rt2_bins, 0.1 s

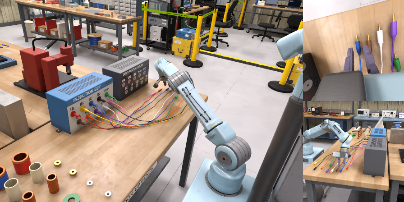R 614 -492 925, 1 -50 -87, -100 -1 0, 22. Camera 37 811 1596, 40 -77 -50, -87 -49 6

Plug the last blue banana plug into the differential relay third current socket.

0 127 127 122 128 128 125 193
